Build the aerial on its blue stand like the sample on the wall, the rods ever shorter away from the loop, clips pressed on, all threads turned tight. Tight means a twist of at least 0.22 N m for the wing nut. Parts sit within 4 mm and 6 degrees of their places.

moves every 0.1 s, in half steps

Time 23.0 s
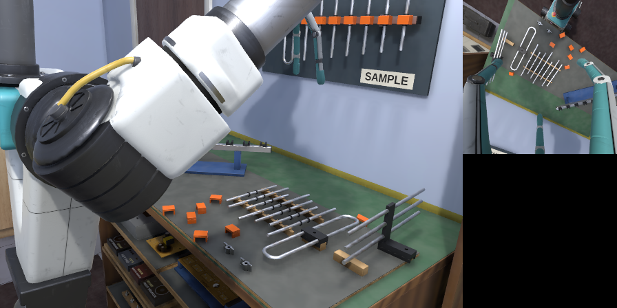C518 R530521455500600500440500580175t500404700i583548700m417548700e538466365

R496502500t500502500i498499500m502499500
Rt500505500i494497501m506497501
Rt500523505i478487506m522487506
R496500501t500526506i478487506m522487506
Rt500526505i478487505m522487505
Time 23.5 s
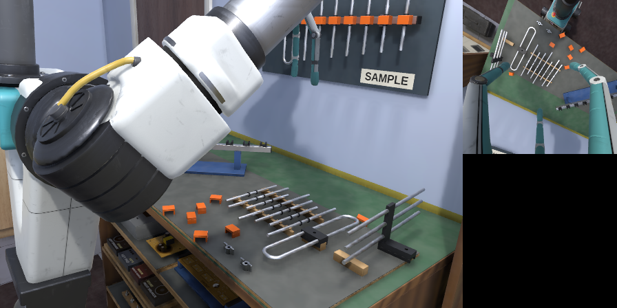C518 R530521455500600500440500580137t500425704i565537705m435537705e538466365

Rt500526502i477487502m523487502
Rt500526501i477487501m523487501
Rt500526500i478487500m522487500
Rt500523498i480489498m520489498
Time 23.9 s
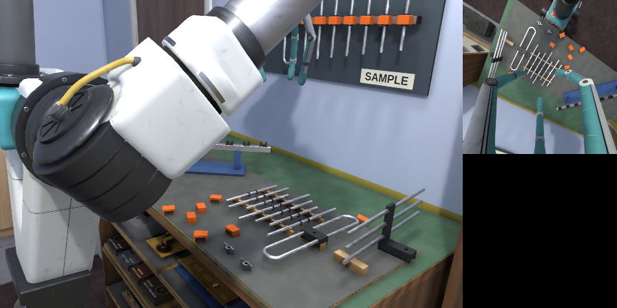C518 R530521455500600500440500580073t500458706i537522707m463522707e538466365

Rt500517497i485491497m515491497
Rt500512497i489494497m511494497
Rt500509496i492495496m508495496
Rt500508496i493496496m507496496
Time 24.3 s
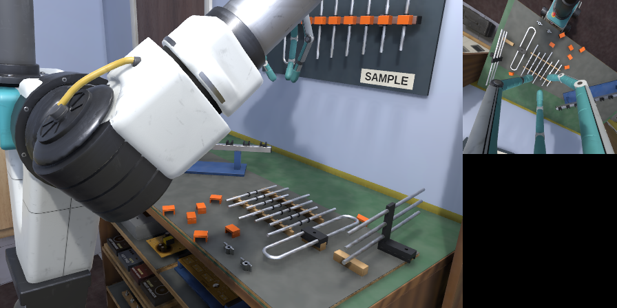C518 R530521455500600500440500580034t500478702i520512703m480512703e538466365

hold
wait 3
R494502500
hold
hold
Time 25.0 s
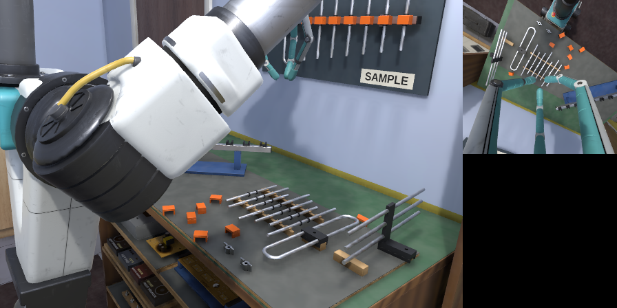C518 R530521455500600500440500580023t500483699i516509700m484509700e538466365

hold
R497480499
R503464497
R526488485
R552532473500498500500e531520469
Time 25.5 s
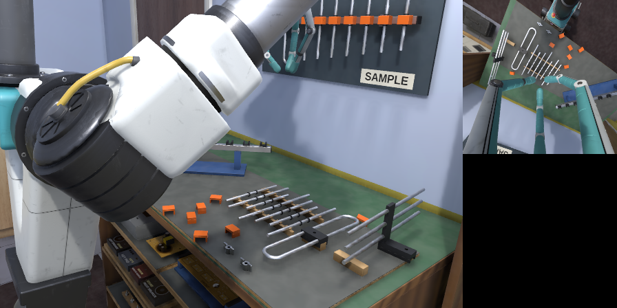C518 R531517455500600500439500580023t500483699i516509700m484509700e538466365

R573570463
R577584461500496500500
R575588460
R571588461499496498500e545548456
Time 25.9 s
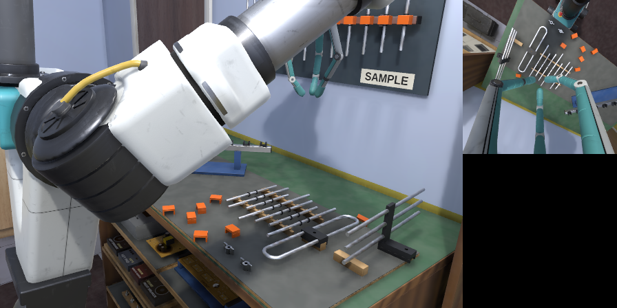C518 R545531448499600500438499578023t500483699i516509700m484509700e547473357

R571590461e540546459
R572588463e536546456
R573590463500498500500e536550460
R573588463500496500500
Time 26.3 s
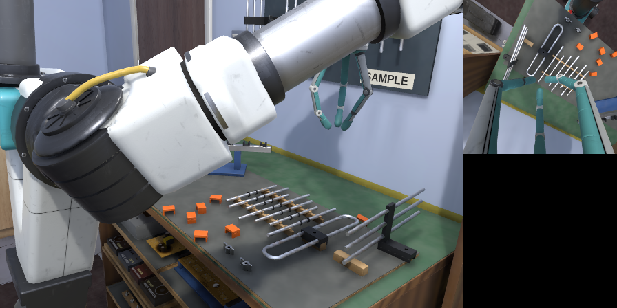C518 R559547441500600500437500578023t500483699i516509700m484509700e554481349

R573590461
R573588461499496498500
R573588463e526552468
R572588463e522548468
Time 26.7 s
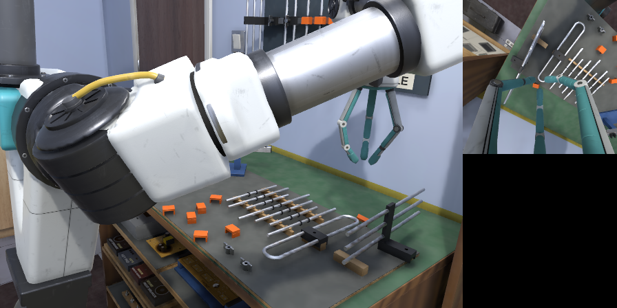C518 R572563434500600500435500576023t500483699i516509700m484509700e559491343

R566588465499498498500e519548473
R558584468e517546478
R539572478e513538484
R520556490502498499500e510528492
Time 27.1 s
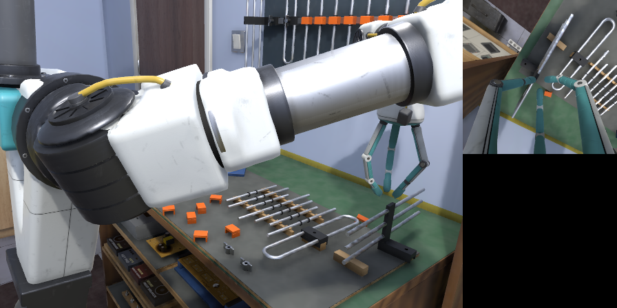C518 R584578428500600499434500575023t500483699i516509700m484509700e562499339

R503532497
R497514499
R496504501499500498500
hold
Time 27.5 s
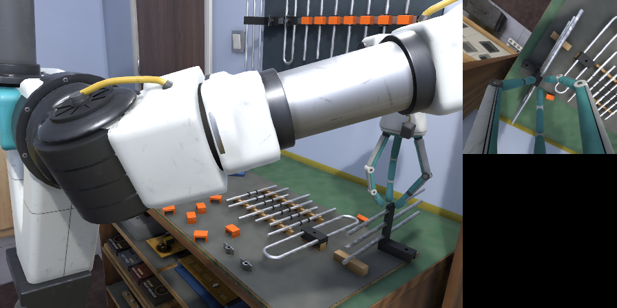C518 R584582428500600500434500575023t500483699i516509700m484509700e563501338

R496500501
hold
hold
hold
R496516500
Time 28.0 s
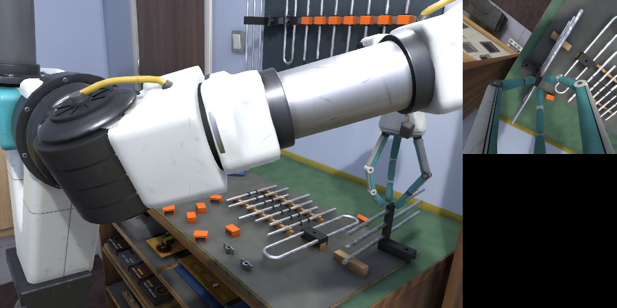C518 R584582428500600500434500575023t500483699i516509700m484509700e563500339

R496532500
R496540500
R497536499
R497522499
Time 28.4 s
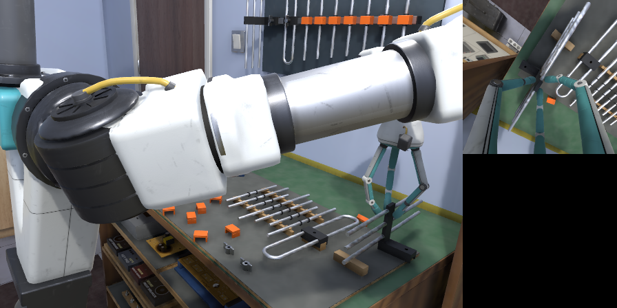C518 R584588428500600500434500575023t500483699i516509700m484509700e563503339

hold
hold
hold
Rt500509500i491495500m509495500
hold
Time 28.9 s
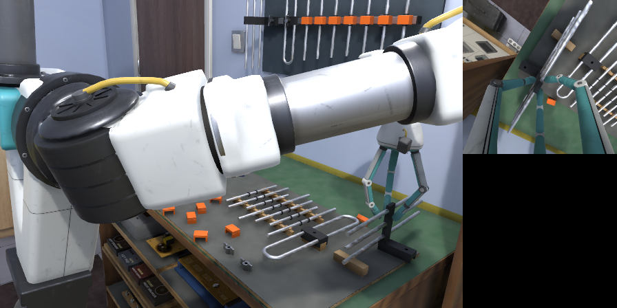C518 R584589427500600500434500575020t500485700i514508700m486508700e564504339

Rt500510499i491495499m509495499
Rt500511498i493495499m507495499
Rt500512497i491492497m509492497
Rt500513496i490490496m510490496
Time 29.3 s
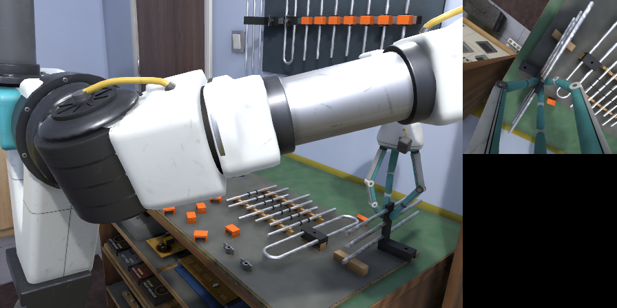C518 R584589427500600500434500575008t500490700i508507701m492507701e564504339

Rt500516495i489487495m511487495
Rt500517494i490485494m510485494
Ri491484494m509484494
hold
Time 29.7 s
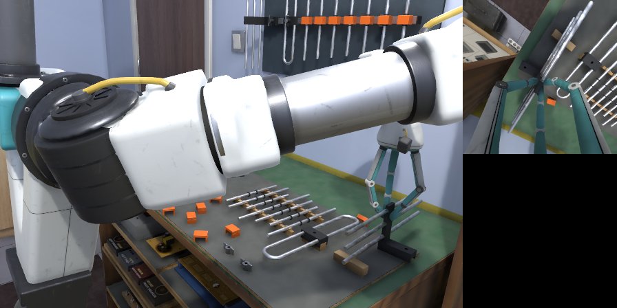C518 R584589427500600500434500575004t500490701i506505700m494505700e564504339

hold
R496498501
R496488501e505514496
R496476501e505516491
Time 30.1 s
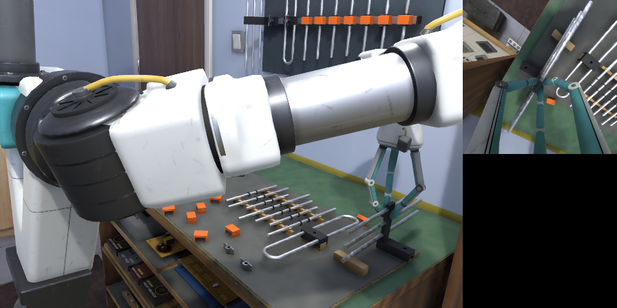C518 R584587428500600500434500575004t500489701i506505700m494505700e564504339

R497460499502500499500e501514491
R497452499e500500494
R498440501e497494499
R497440499e496488501
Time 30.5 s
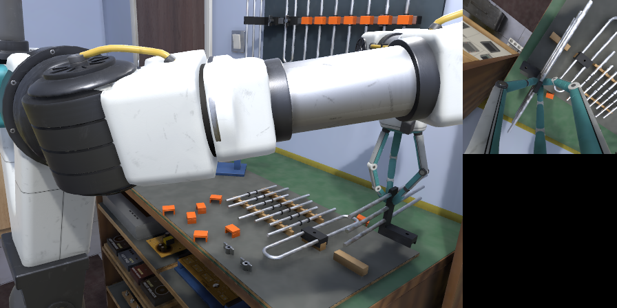C518 R584578428500600500434500575004t500489701i506504700m494504700e564505337

R498442501e496480500
R496448500e495476504
R496450501e495476504
R496448501e495474504
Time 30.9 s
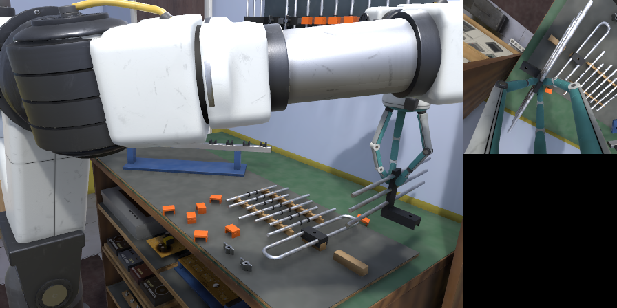C518 R584568427500600500434500575004t500489701i506504700m494504700e563501337

R498448501e495470504
R496448501e495468504
R496450501e495466504
R496448501e496468506
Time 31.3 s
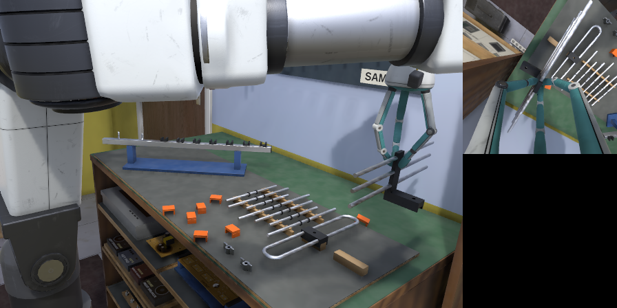C518 R584559428500600500434500575004t500489701i506504700m494504700e562495338

R497446499e497468503
R497444499e497468503
R497448499e497470503
R496448501e498470505
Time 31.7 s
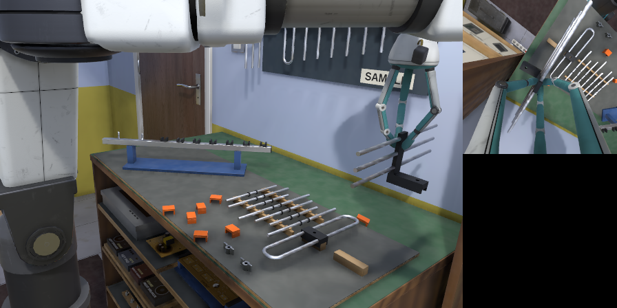C518 R584549427500600500434500575004t500489701i506504700m494504700e562489339

R496448501e498472505
R496448501e498474505
R497456499e498478505
R497468499e498488507
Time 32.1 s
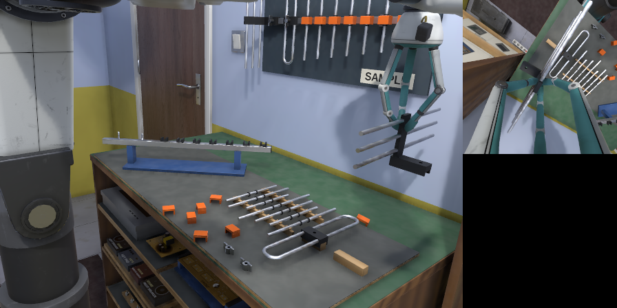C518 R584540428500600500434500575004t500489701i506504700m494504700e561484339

R496480500e498502507
R496492501e498512507
Re500508504
hold
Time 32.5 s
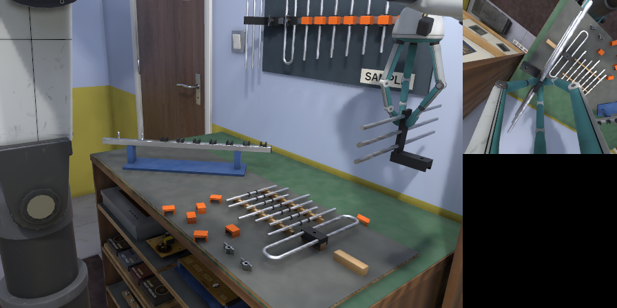C518 R584539428500600500434500575004t500489701i506504700m494504700e561485340

hold
hold
hold
B500502500
B500509500
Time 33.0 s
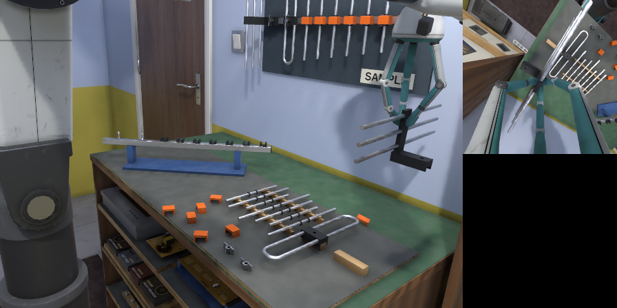C518 R584539428500600500434500575004t500489701i506504700m494504700e561485340

B500518500
B500528500
B500537501
B500545501
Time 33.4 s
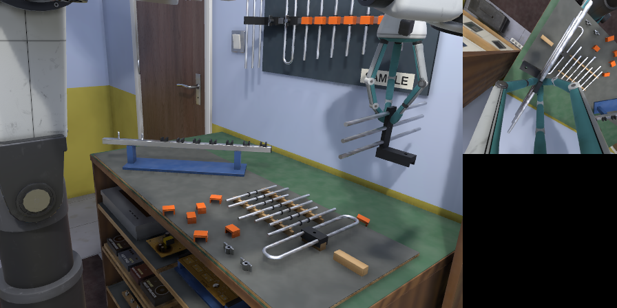C518 R578539436500600501434499575004t500489701i506504700m494504700e554485351

B500552501
B501557501
B501561501
B500565501
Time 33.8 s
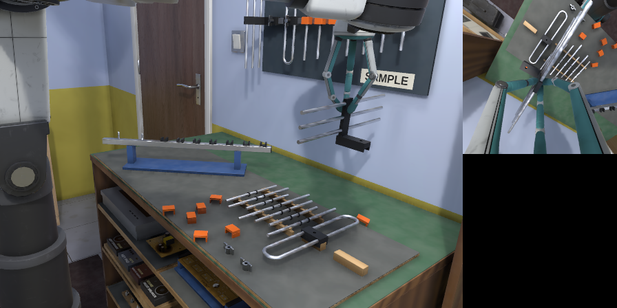C518 R562539458500600500433500575004t500489701i506504700m494504700e539485371

B500567501
R497500497 B500568501
B500567501
B500566501
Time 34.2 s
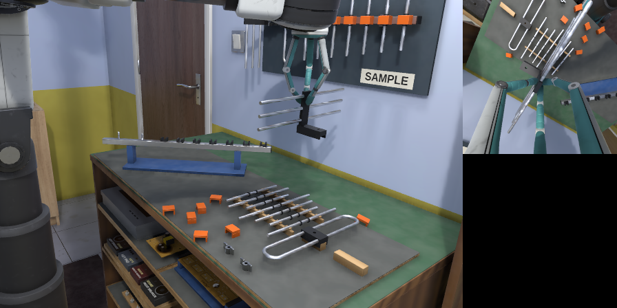C518 R544539481500600500433500575004t500489701i506504700m494504700e521485394

B501563502
B501558501
B500551501
B500544501
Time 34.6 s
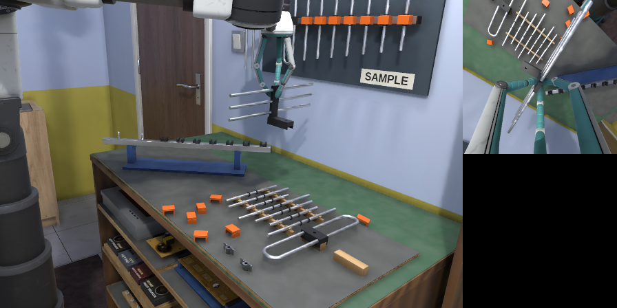C518 R528539503500600500433500574004t500489701i506504700m494504700e506485414

B500537501
B500528500
B500519500
B500510500
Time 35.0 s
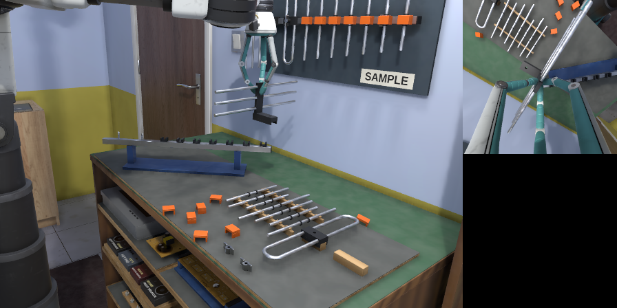C518 R520539513500600500433500574004t500489701i506504700m494504700e498485424

hold
hold
hold
hold
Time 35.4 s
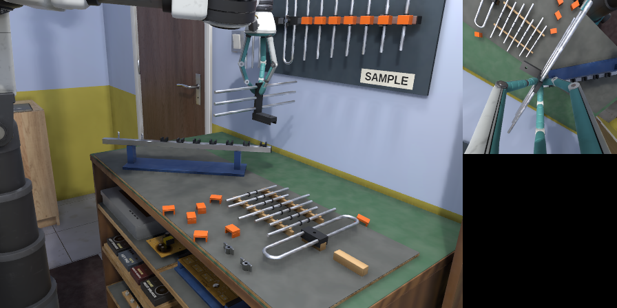C518 R520539513500600500433500574004t500489701i506504700m494504700e498485424

hold
hold
hold
hold
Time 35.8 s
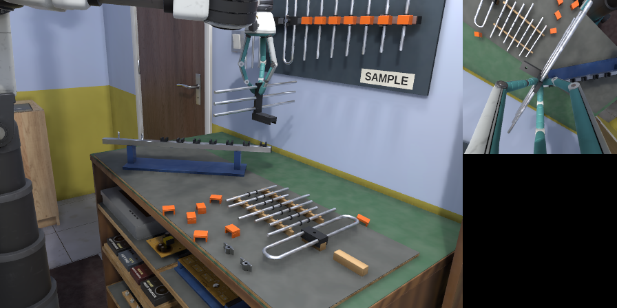C518 R520539513500600500433500574004t500489701i506504700m494504700e498485425

hold
R496496500
R494478500
R487458505500498500500e501466504
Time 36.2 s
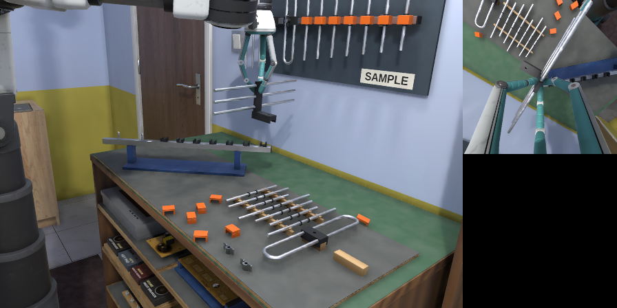C518 R520538513500600500433500574004t500489701i506504700m494504700e498485425

R456462515500494500500e501456504
R422480526499488498500
R396504537499484498500
R387514540499480498500
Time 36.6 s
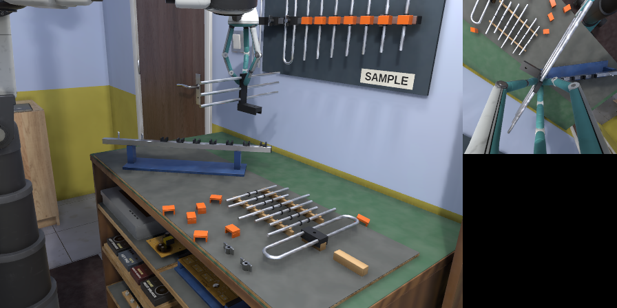C518 R507534518501600500428501569004t500489701i506504700m494504700e498480428

R383522542498480501500
R383524542498480501500
R383526542500482500500
R383526542499482498500
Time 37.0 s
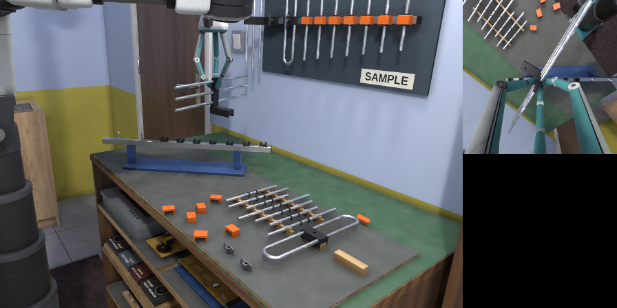C518 R486538526502600500420501560004t500489701i506504700m494504700e497482435

R382526540499480498500
R383524542500480500500e484506558
R383524542500480500500
R383522542500482500500
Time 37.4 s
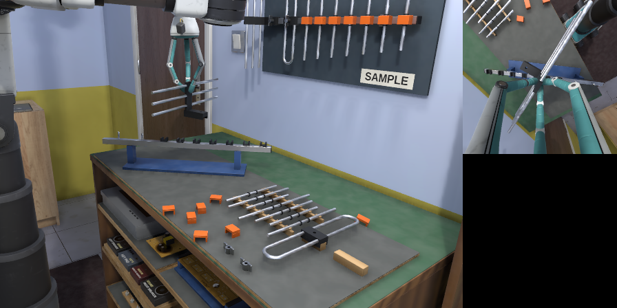C518 R466542533503600500413502549004t500489701i506504700m494504700e494484446

R384526539500482500500
R385524541500480500500
R385524541499480498500
R383524542499480498500
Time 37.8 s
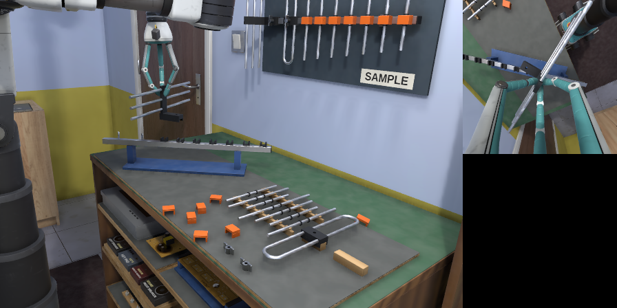C518 R446546540504600499408503538004t500489701i506504700m494504700e488487460

R383526542499482498500
R383524542500482500500
R385524541500480500500
R384524539500480500500
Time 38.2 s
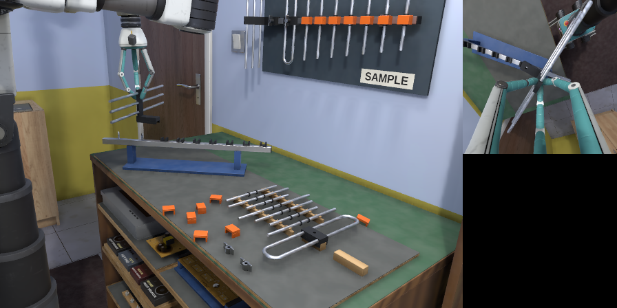C518 R425551548504600499404504527004t500489701i506504700m494504700e479489474

R384526539499480498500
R385526541499482498500
R387524540499482498500
R396524537500484500500
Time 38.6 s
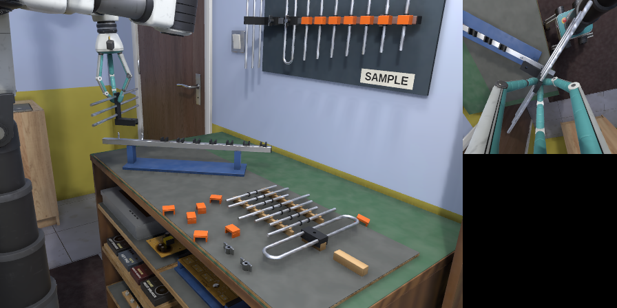C518 R405555555505600499401505516004t500489701i506504700m494504700e466491488

R420524527500486500500
R449522518
R473516508500496500500
hold
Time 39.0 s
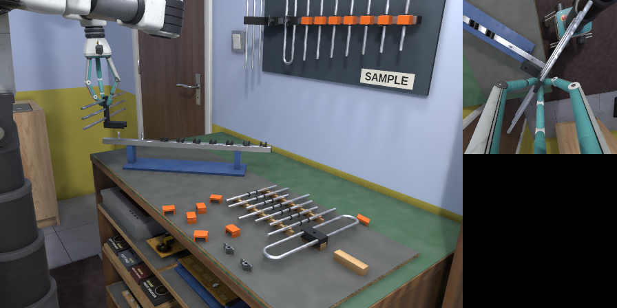C518 R397558559505600499401506511004t500489701i506504700m494504700e458492494

hold
hold
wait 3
R498504484
R496508469499498498500e513496490
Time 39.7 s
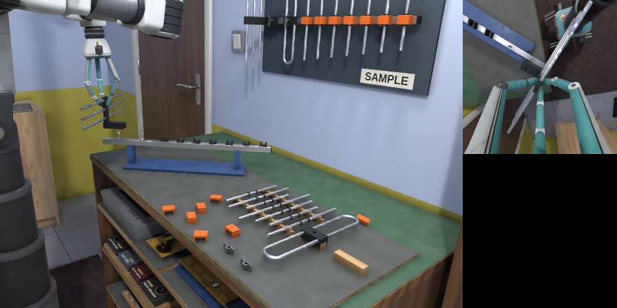C518 R396559558505600499401505511004t500489701i506504700m494504700e458493494

R494514464
R495516470
R495514481
hold
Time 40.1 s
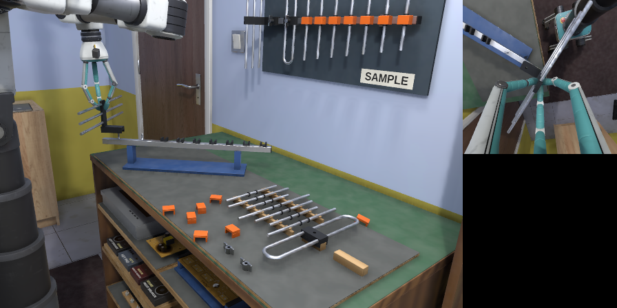C518 R396561553506600499401506510004t500489701i506504700m494504700e460493492

hold
hold
R498502501
R498506501
R498510501
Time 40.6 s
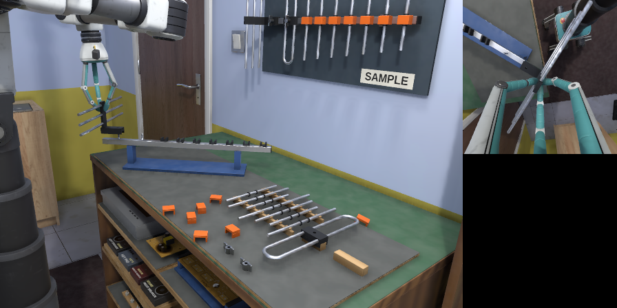C518 R396562552506600498401506510004t500489701i506504700m494504700e460494492

R497514499
R497514499
R497514499
R498514501
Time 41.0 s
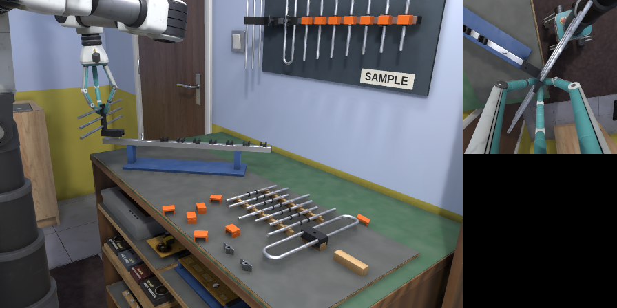C518 R396564552506600498401506510004t500489701i506504700m494504700e460495492

R498516501
R497516499
R497516499
R497516499
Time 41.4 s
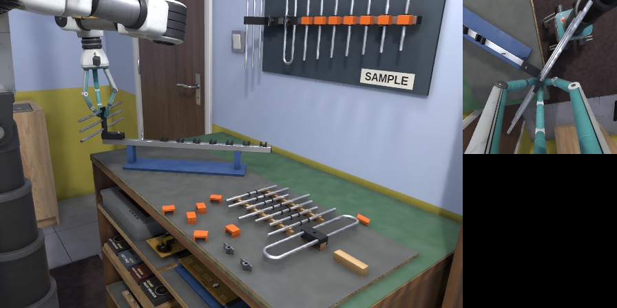C518 R396566552506600498401506510004t500489701i506504700m494504700e460496492

R497516499
R498500501
R498500501
hold
